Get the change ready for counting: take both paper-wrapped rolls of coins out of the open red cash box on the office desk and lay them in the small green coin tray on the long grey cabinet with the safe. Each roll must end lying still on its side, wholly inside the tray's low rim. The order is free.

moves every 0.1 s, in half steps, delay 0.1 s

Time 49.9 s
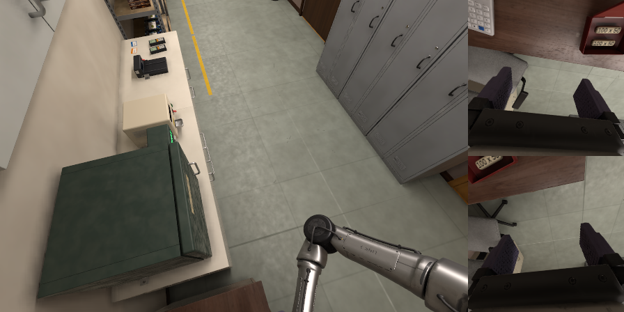C560 R533723202500600500474500597094e568682276 L531722105500600500474500597094e602680065

hold
R500504500 L500504500
R500514500e500514500 L500514500e500514500
R500528500e500530500 L500528500e500530500
R502540500e500540500 L502540500e500540500
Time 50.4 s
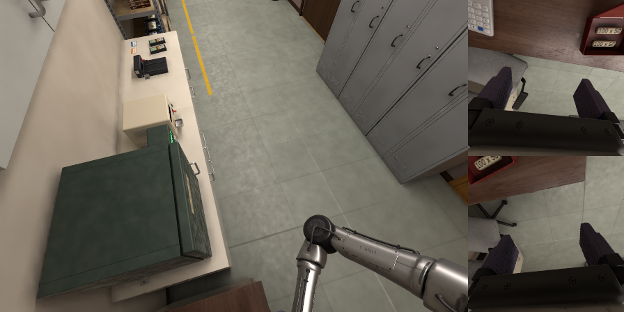C560 R533725202500600500474500597094e568683276 L531724105500600500474500597094e602681065

R500548500e502542500 L500548500e502542502
R500550500e502542500 L500550500e502542502
R500544500e500542500 L500544500e500542500
R500542500e500542500 L500544500e500542500
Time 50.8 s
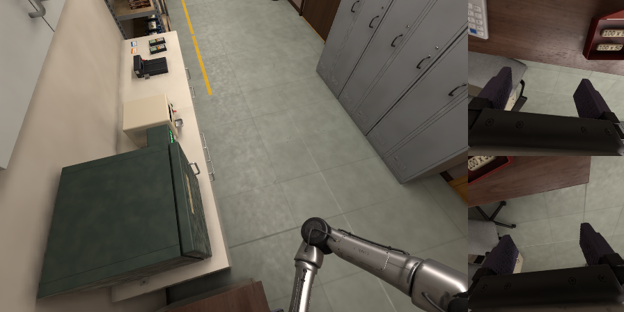C560 R533735202500600500474500597094e568692276 L531734105500600500474500597094e603690065

R500542500e500542500 L500542500e500542500
R500542500e500542500 L500542500e500542500
R500540500e500542500 L500540500e500542500
R500538500e500542500 L500538500e500540500
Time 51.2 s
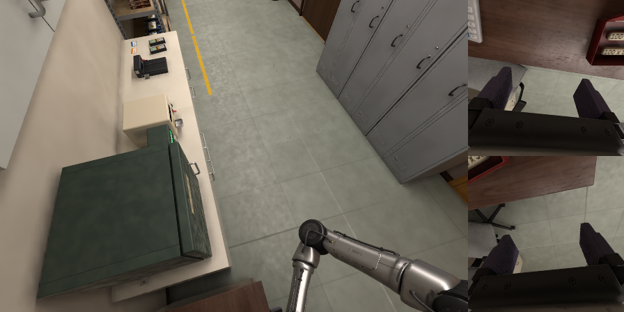C560 R533744202500600500474500597094e568701276 L531743105500600500474500597094e603699065

R500540500e500540500 L500538500e500540500
R500542500e500540500 L500542500e500540500
R500540500e500540500 L500540500e500540500
R500534500e498540500 L500536500e500540498
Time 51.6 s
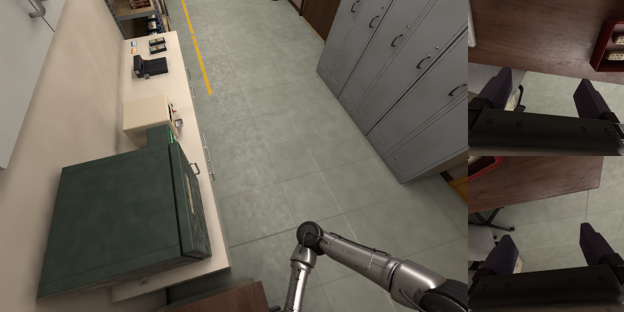C560 R533753202500600500474500597094e568710276 L531752105500600500474500597094e603708065

R500526500e496538502 L500528500e498538496
R500514500e496522502 L500514500e498522498
hold
L498500500
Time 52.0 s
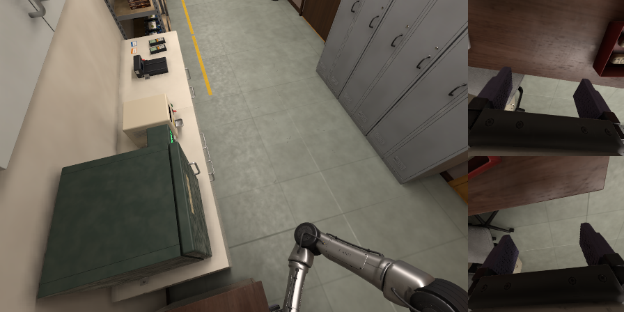C560 R533757202500600500474500597094e568717276 L532757105500600500474500597094e602715065

hold
hold
R500502500500498500460 L500502502500502500460
R498502502500492500460 L497504510500508500460
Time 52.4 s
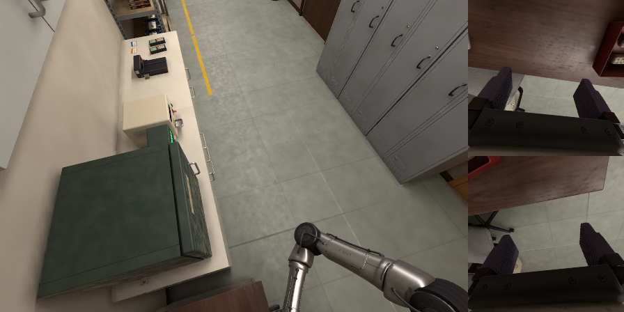C560 R533757202500600500474500597094e568717276 L531757105500600500474500597094e602715065

R495502506500484500460 L492508521500516500460
R493500509500474500460 L486514537500526500500
R491500513500468500460 L481516548500532500460
R491502513500464500461 L481518554500536500460
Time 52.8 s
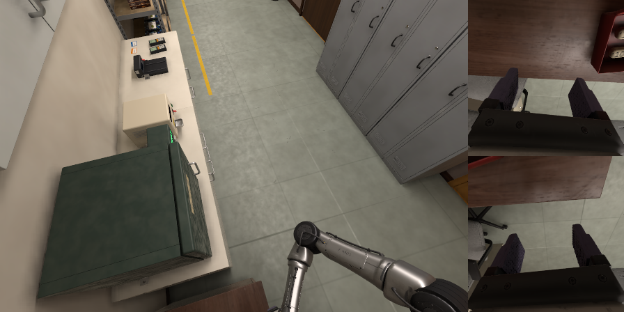C560 R532758203500600500460500592069e567715277 L529759111500600500489500599073e600715067

R491502513500462500500 L480516556500538500467
R493502511500462500500 L480514556500538500500
R491502513500464500500 L478514556500538500500
R491502513500464500500 L478514558500538500500
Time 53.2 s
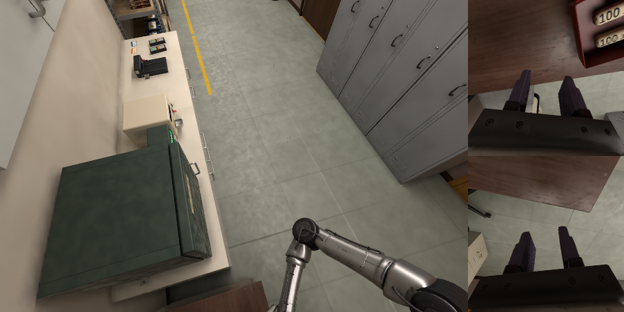C560 R530758206500600500436500577035e565712280 L525762123500600500517500599040e593715075

R491502513500462500500 L480514558500538500500
R493502513500462500500 L482514557500538502500
R493502511500464500500 L481512554502538502500
R491500511500464500500 L483512553500536500500
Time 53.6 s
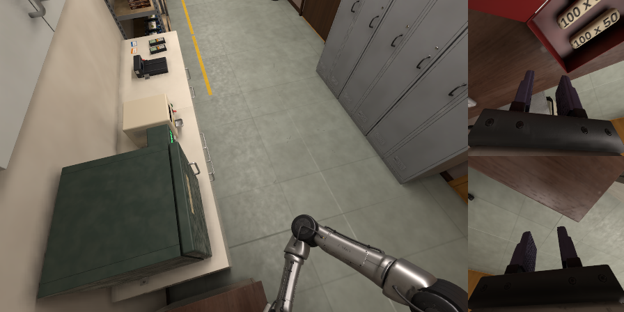C560 R528758209500600500419500559035e564708282 L521765134500600500541500591035e586714084

R491502513500462500500 L483514553500536500500
R490502515500462500500 L483514551500538500500
R491502513500464500500 L485516547500538500500
R491500511500464500500 L486516541500538500500
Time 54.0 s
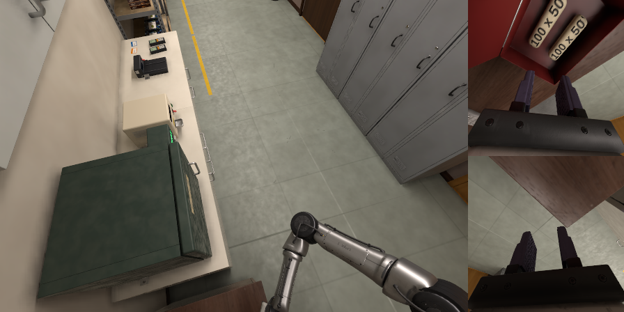C560 R526759212500600500405500531035e562705284 L517768146500600500567500574035e580713094

R493502511500462500500 L486518539500536500500
R493502511500464500500 L490520535500536500500
R493502511500466500500 L493520531502534500500
R493500509500474500500 L494516520500528500500
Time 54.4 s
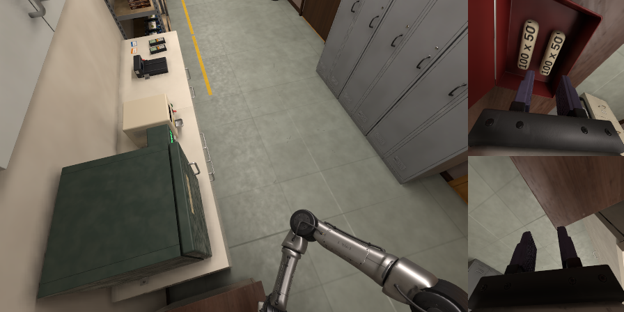C560 R524759214500600500400500505035e561702286 L514773154500600500585500553035e576711102

R495500506500482500500 L495510512500518502500
L497504506500510500500
hold
R500500500500500500500 L500500500500500500500
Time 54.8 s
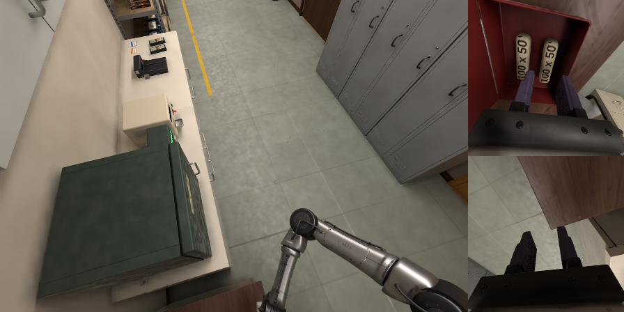C560 R524759215500600500400500493035e561701287 L513774157500600500591500542035e575710106

hold
L502504500
L502522502500498502500
L502542504
L502554504500498500500
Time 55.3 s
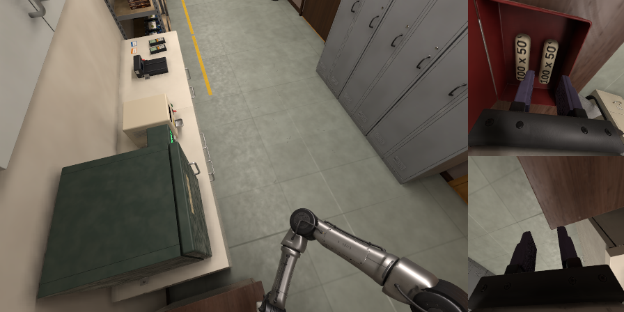C560 R523759215500600500400500493035e561701287 L513776157500600500590500543035e575711107

L502556502
L500548500
L500536500
L500518500
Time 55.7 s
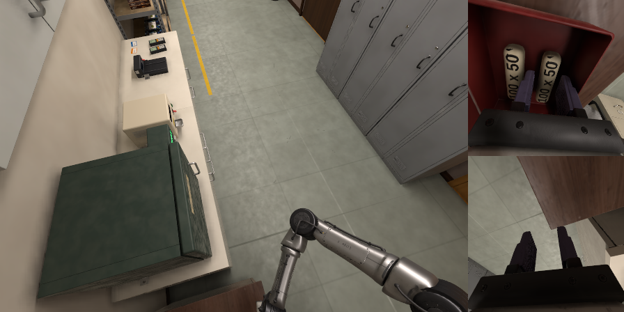C560 R523759215500600500400500493035e561701287 L514786157500600500590500543035e577713113

hold
L500500500
L500500500500500500465
hold
hold
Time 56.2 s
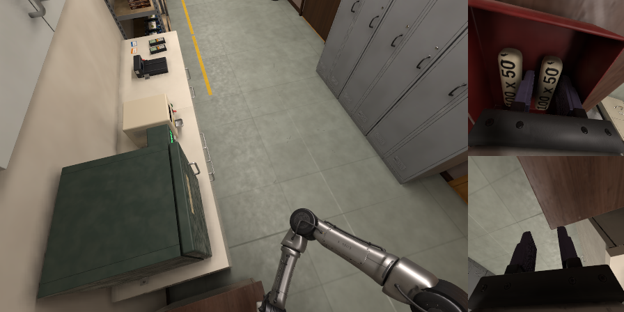C560 R524759215500600500400500493035e561701287 L514790157500600500590500543035e577713115

hold
hold
hold
hold
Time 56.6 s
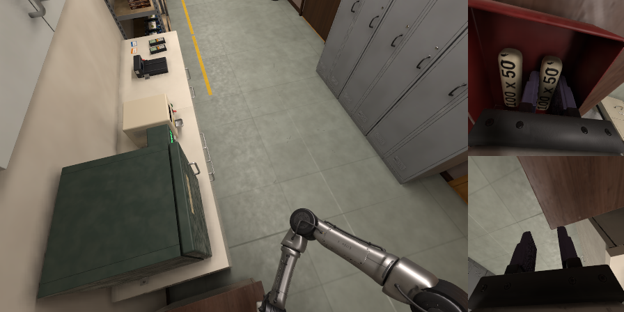C560 R524759215500600500400500493035e561701287 L514790157500600500590500543023e577713115

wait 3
L500476500
R498502498500498500500 L500448500e492488461
R490504481500494502500 L500420498
R478508458500488504500 L505404494
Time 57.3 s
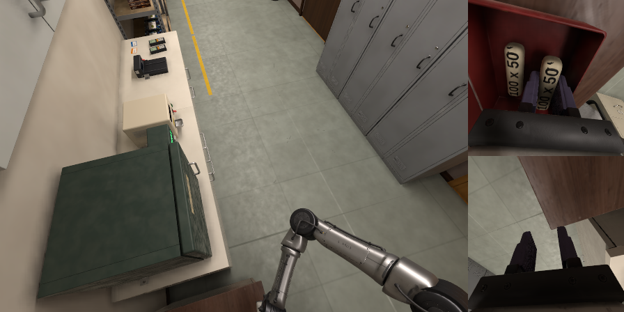C560 R524759215500600500400500493035e561701287 L514785158499600500590501543023e576713111

R471510433497484506500 L532410477
R466512414497482508500 L562434458
R468512402499482508500 L586460444
R470512399499484508500 L594478441500502498500
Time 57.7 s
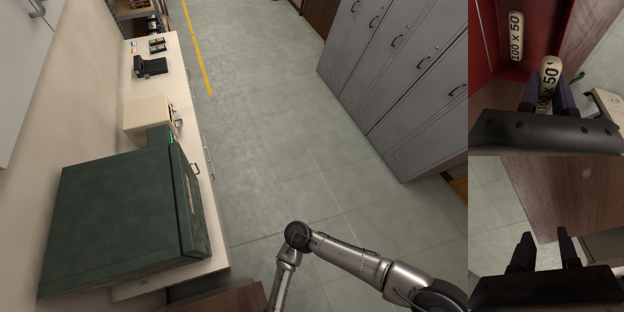C560 R517762200495600499402495480035e555706276 L523766152499600500590501543023e578711095

R468510398497486508500 L596488441
R470514399497486508500 L596492441
R474518399499484506500 L598494439e565502416
R476520399499484506500 L598494439e566496418
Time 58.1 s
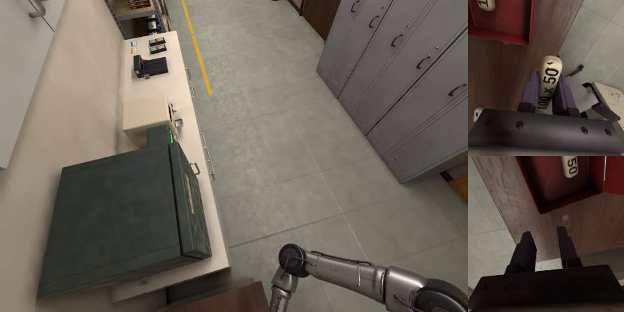C560 R511764181491600497405491471035e549710256 L540763141499600500590501543023e590714076

R478524401497486506500 L594492441
R481528410497486506500 L588492444
R489526433497490506500 L571492457
R492518455497492506500 L549492471
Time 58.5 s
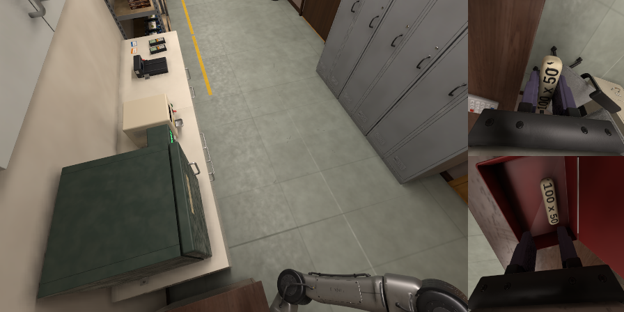C560 R506770158488599495410486459035e545712236 L562762127499600500590500543023e605713060

R496510480 L525494486
hold
hold
hold
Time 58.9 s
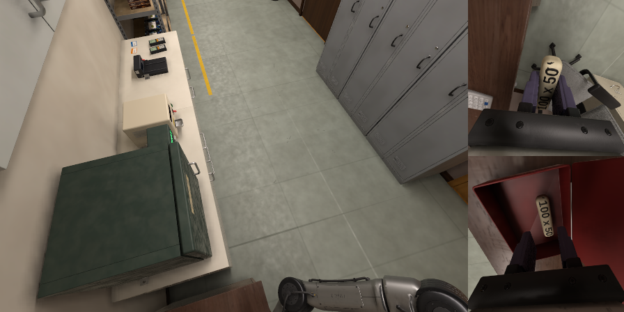C560 R506772153486599493411484457035e546713230 L567761125500600500591500543023e610712055

R496516500
R494534499
R494550497500502498500
R492556497
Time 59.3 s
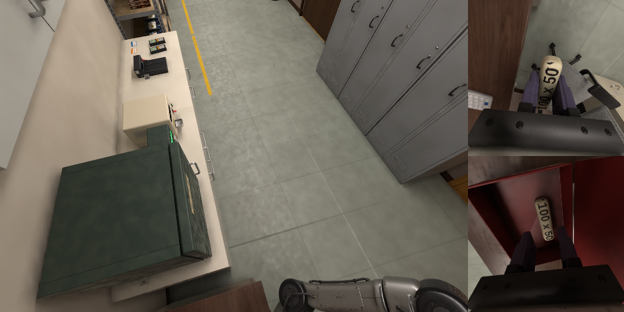C560 R505777153486599493411484458035e546713229 L567761125500600500591500543023e610712055

R492550495
R494540497
R496530498
R496524500
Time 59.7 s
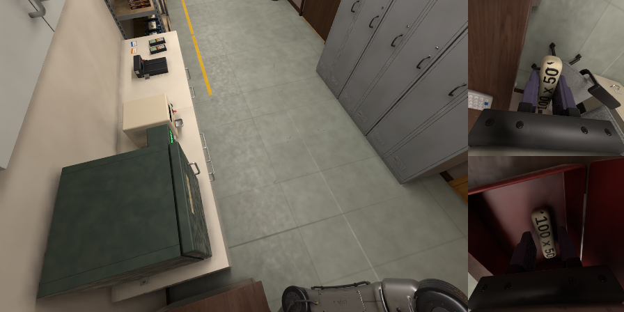C560 R503787153487599493410485458035e549716223 L567761125500600500591500543023e610712055

R498514498
hold
hold
R498498502500500500465
hold
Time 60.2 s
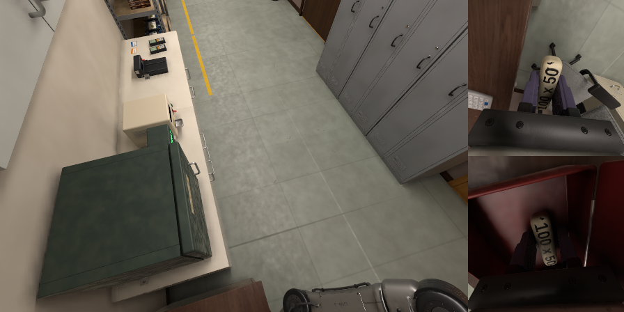C560 R503789152486599493410485458035e550716221 L567761125500600500591500543023e610712055

hold
hold
hold
hold
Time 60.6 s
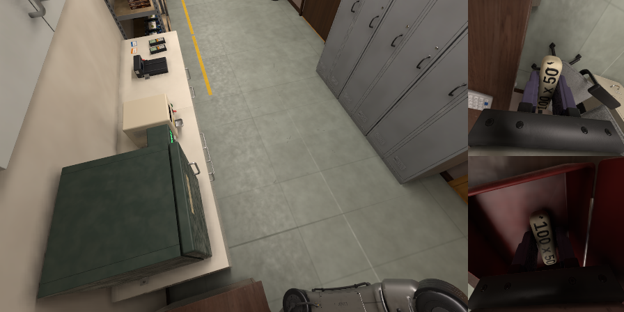C560 R503789153487599493410485458030e550716221 L567761125500600500591500543023e610712055

hold
hold
R502480500
R506456503500500502500
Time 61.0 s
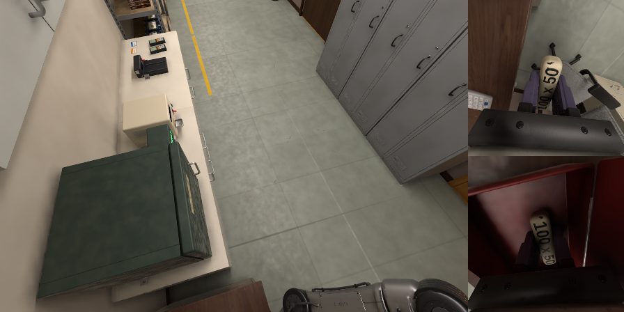C560 R503789153487599493410485458023e550716221 L567761125500600500591500543023e610712055

R508426505
R513408509500500500500e478476544
R534412523503500494500e481478554
R554430542505500490500
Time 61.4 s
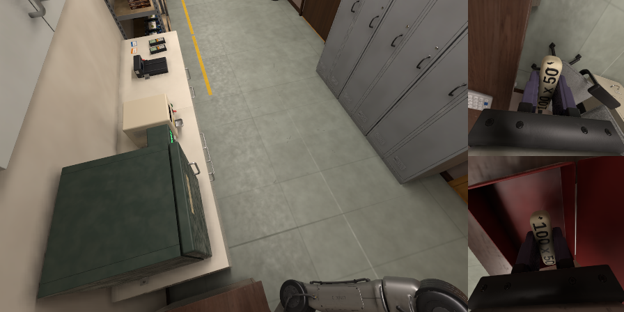C560 R505775154486599493411484458023e546713229 L567761125500600500590500543023e610711055

R573456557505500490500
R580476564505500490500
R584490569503500490500
R584494569503500490500
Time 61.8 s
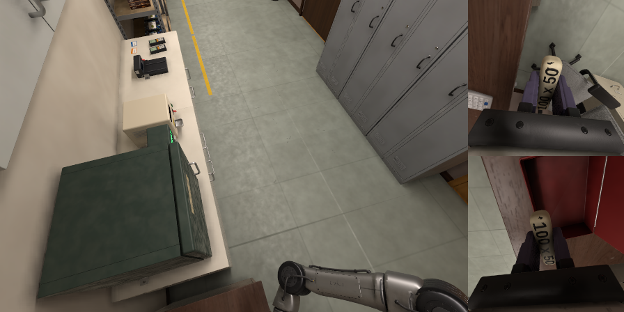C560 R517765163491599496410490458023e547713244 L567761125500600500591500543023e610712055

R582494568505502492500
R576492564505502492500
R559492550503500492500
R541494534
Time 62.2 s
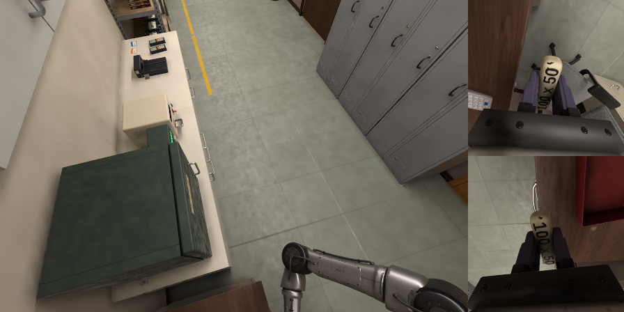C560 R534763178496600499409496459023e553714260 L567761125500600500591500543023e610712055

R521496516
hold
hold
hold
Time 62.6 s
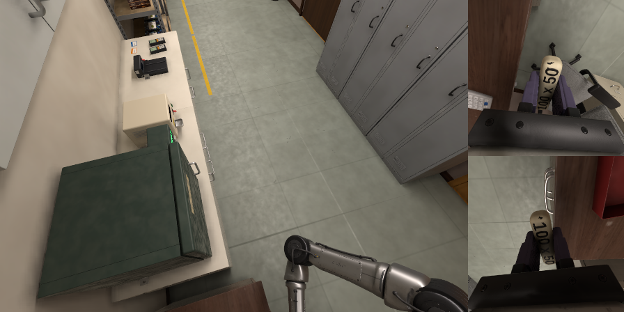C560 R542762184499600500409499458023e555713265 L567761125500600500591500543023e610712055

hold
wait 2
B500497501
B500494501
B500490502
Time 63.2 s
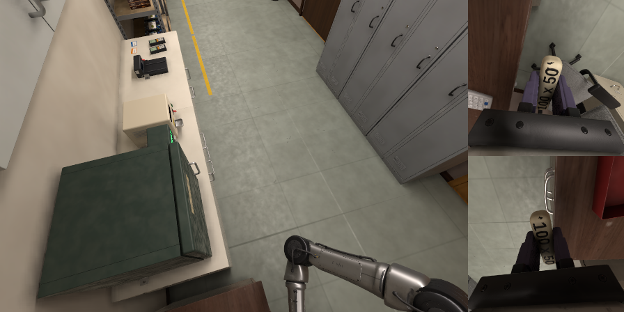C560 R542762184499600499409499458023e555713265 L567761125500600500590500543023e610712055

B500487503
B500483504
B500480504
B500477505
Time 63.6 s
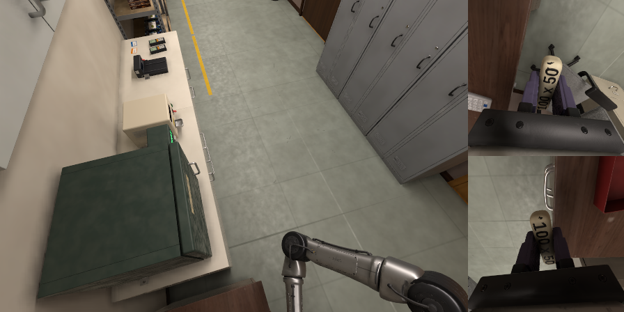C560 R540762188499600499409499457023e553713269 L566761129500600500590500543023e610712060

B500474506
B500471506
B499468507
B499465508
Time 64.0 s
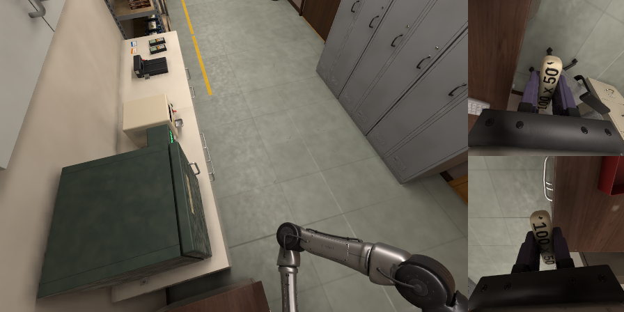C560 R537762197499600500410499456023e549713278 L564761139500600500589500545023e609712070

B499462508
B499459508
B499456509
B498453510
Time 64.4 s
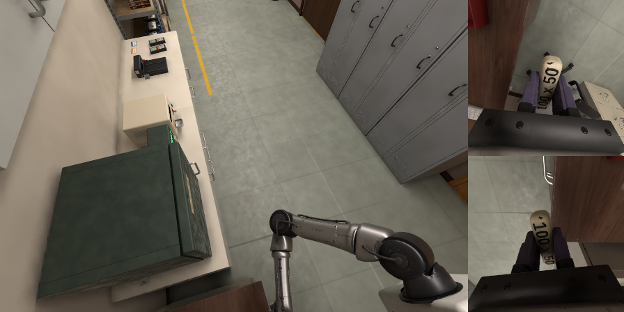C560 R533762210499600500411499454023e543713292 L561761153500600500588500547023e607712085

B497450511
B497447512
B496445512
B495443512
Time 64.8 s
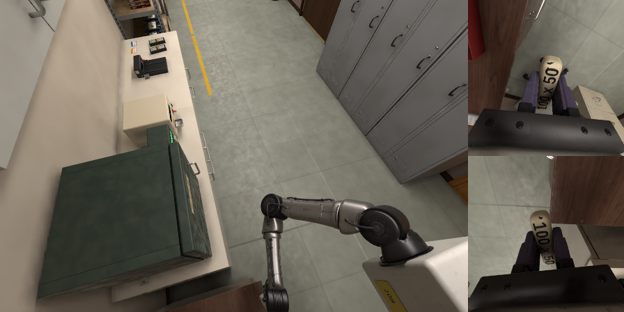C560 R528762225499600500413499451023e534713309 L558761168500600500587500549023e606712105

B495441512
B495439513
B494437514
B492435514
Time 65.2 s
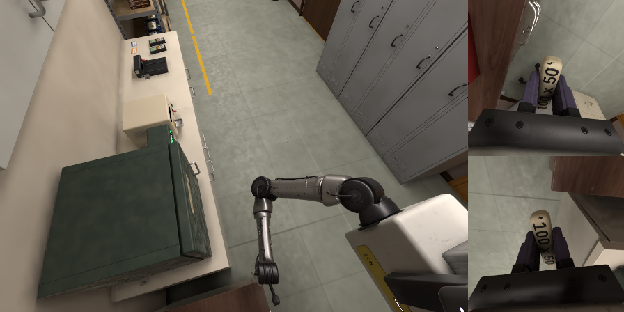C560 R520762248499600499415499448023e525713330 L553761193500600500585500553023e604712129

B491432514
B491431515
B490430515
B489429515
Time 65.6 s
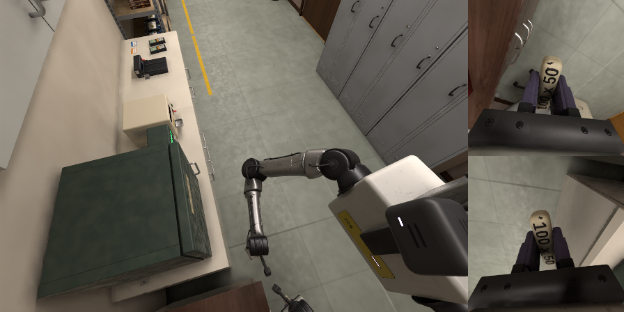C560 R513762272499600500417499444023e514713354 L548761218500600500582500557023e602712156

B488428515
B487427516
B486426516
B484426516
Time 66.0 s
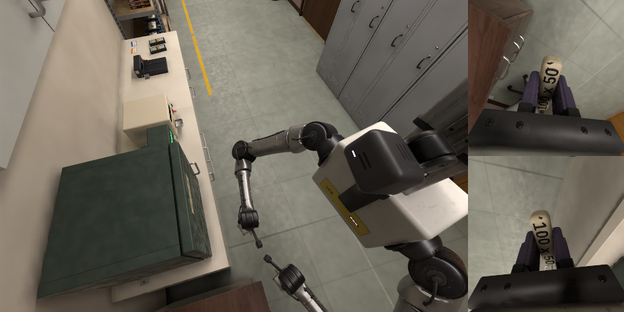C560 R505762298499600499420499440023e502713380 L543761245500600500580500560023e599712186

B483425516
B483424516
B482425516
B481425516
